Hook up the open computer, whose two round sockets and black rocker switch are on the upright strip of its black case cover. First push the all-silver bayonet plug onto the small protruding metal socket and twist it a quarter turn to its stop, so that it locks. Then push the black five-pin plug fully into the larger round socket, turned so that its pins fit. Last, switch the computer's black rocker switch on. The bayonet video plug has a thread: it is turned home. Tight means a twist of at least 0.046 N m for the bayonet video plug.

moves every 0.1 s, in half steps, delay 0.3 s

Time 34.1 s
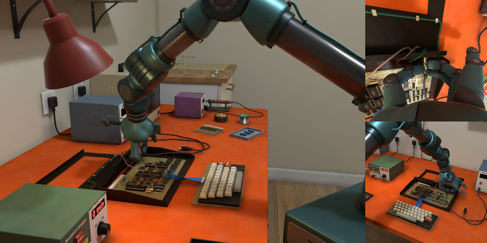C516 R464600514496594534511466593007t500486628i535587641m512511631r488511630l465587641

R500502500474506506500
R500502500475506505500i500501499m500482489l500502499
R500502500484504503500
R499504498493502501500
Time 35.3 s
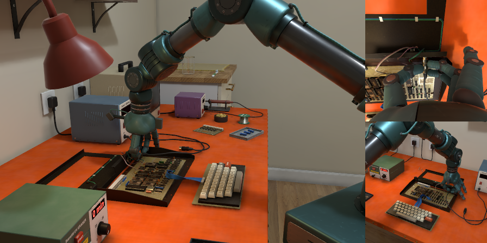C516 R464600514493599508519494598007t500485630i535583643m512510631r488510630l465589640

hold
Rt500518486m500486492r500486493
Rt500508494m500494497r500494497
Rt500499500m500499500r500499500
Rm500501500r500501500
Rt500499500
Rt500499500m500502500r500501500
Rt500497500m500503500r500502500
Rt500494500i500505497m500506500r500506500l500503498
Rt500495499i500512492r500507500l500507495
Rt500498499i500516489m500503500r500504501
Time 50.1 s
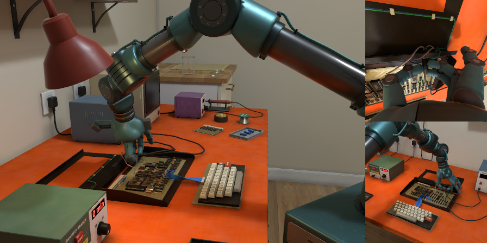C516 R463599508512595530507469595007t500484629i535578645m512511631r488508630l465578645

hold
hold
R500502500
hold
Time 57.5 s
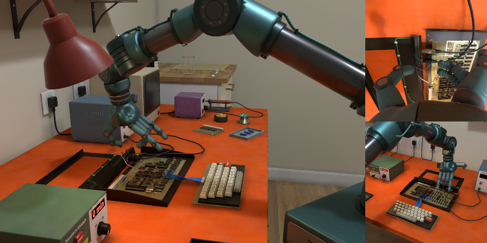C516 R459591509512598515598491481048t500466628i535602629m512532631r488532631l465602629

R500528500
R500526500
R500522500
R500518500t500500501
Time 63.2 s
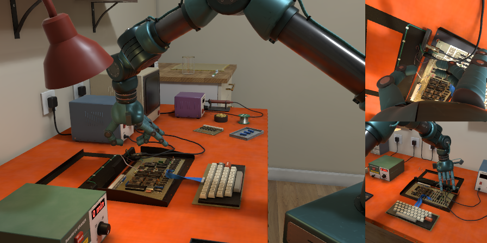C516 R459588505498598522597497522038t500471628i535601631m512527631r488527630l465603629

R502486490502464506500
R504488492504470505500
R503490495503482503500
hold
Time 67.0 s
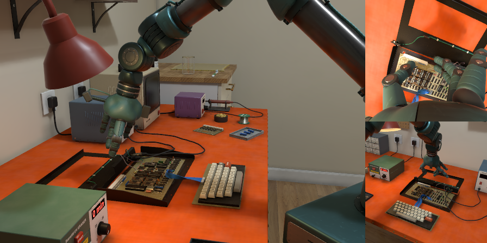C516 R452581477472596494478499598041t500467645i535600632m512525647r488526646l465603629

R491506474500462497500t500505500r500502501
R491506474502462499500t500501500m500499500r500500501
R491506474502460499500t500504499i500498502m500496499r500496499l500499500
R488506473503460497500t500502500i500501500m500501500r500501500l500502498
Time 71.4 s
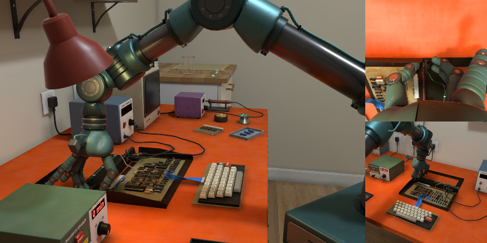C516 R444598452496598479402500519025t500476644i535602630m512519646r488519646l465600631

Rt500505500m500495500r500495500
Rt500505500m500495500r500495500
Rt500505500m500495500r500495500
Rt500502500m500495500r500495500
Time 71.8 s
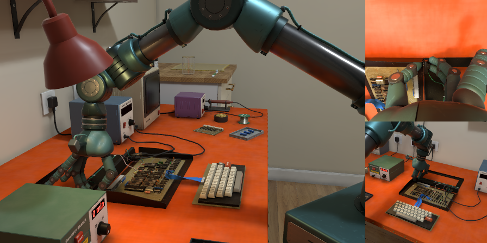C516 R444598452496598479402500519014t500481644i535602630m512514647r488513647l465600631

Rt500499500m500495500r500495500
Rt500499500m500495500r500494500
Rm500494500r500494500
Rm500494499r500493499
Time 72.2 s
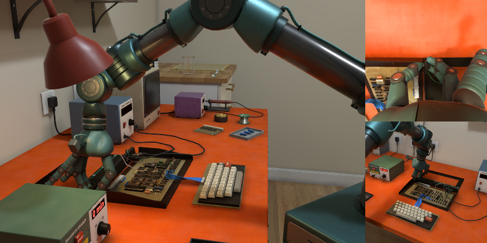C516 R444598452496598479402500519007t500484645i535602630m512508647r488508647l465600631

Rt500505498i500501499m500496498r500495497l500502498
Rt500513496i500498501m500491496r500490495l500499500
Rt500519492i500495504m500487493r500486492l500496503
Rt500520491i500493505m500486492r500485492l500494504
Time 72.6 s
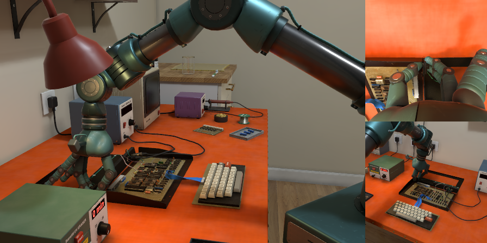C516 R444598452496598479402500519004t500482645i535602630m512504647r488505648l465600631

R500500500t500513495i500494504m500491495r500489495l500495504
Ri500497502l500497502
Ri500499500
Rl500499500
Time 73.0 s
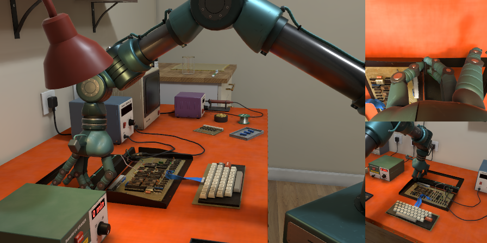C516 R444598452496598479402501519000t500486644i535592638m512502646r488503646l465592638

Rl500497502
Ri500503498l500495503
hold
hold
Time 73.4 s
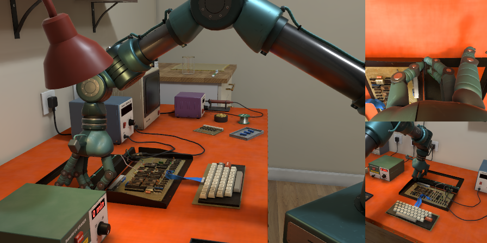C516 R444598452496598480402501519000t500486644i535585642m512503646r488503647l465589640

hold
Rl500498501
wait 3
Ri500505497r500490495l500499500
Rt500507497m500497497r500496497l500505497
Rt500500499i500510493m500506499r500506499l500512492
Rt500496501i500513490m500512501r500512500l500518488
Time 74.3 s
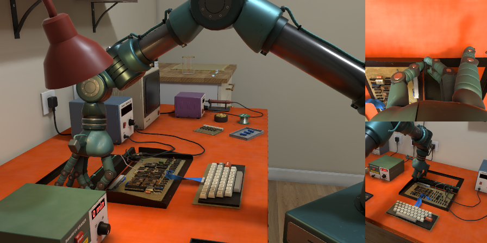C516 R444598452496598480402500519000t500486644i535585643m512503646r488503647l465583643

Rt500495501m500512501r500512500l500513491
Rt500494501m500510501r500511501l500509493
Rt500497500m500504500r500505500
Rt500498500i500504496m500501500r500501500l500502498
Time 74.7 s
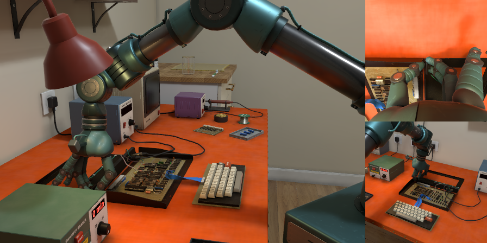C516 R444598452496598479402501519004t500486643i535594637m512509646r488508646l465593636

Rm500499500r500499500
hold
Ri500504496l500502498
Ri500504496
hold
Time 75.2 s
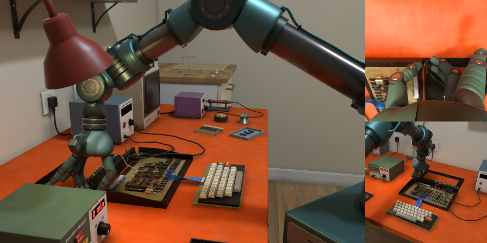C516 R444598452496598479402500519017t500482644i535599632m512517647r488517646l465601631

Rt500499500m500501500
R500488500t500496500m500504500r500504500
R500472500t500492500m500508500r500507500
R507452505500500506500t500490500m500510500r500510500
R520440512502500514500t500491500m500508500r500508500
R534434519504500523500
R545438522507500530500r500503500
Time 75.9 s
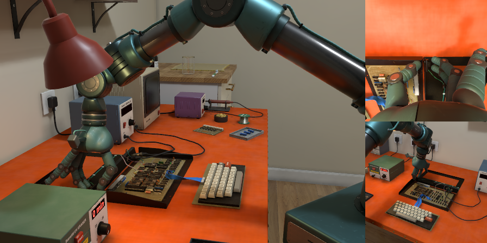C516 R444595452496598479402500519025t500478644i535599632m512521647r488521647l465601631

R546448524507500530500
R542456522506500529500
R534468519504500523500
R523476512503500516500
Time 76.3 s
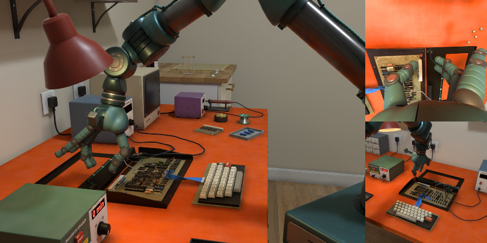C516 R451582456478596483404482519039t500471644i535599632m512527647r488528647l465601631

R514486507502500509500
R505492503
hold
hold
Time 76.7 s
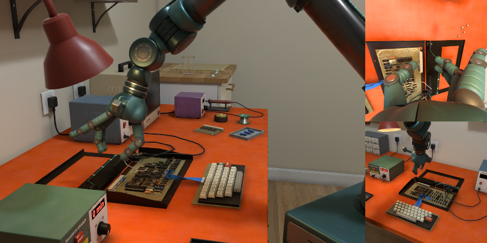C516 R457575460464592486407467518040t500470644i535599632m512528647r488528647l465601631

hold
hold
hold
hold
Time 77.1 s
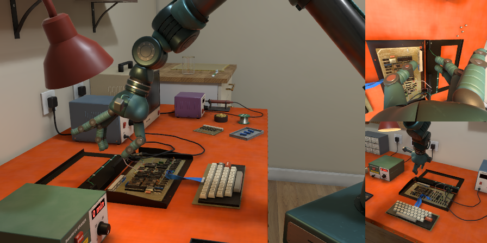C516 R457575460464592486408466518040t500470644i535599632m512528647r488528647l465601631

hold
hold
hold
hold
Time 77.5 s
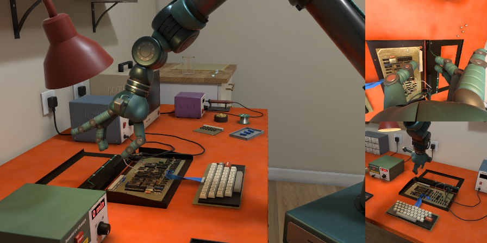C516 R457575460464592486408466518040t500470644i535599632m512528647r488528647l465601631

done
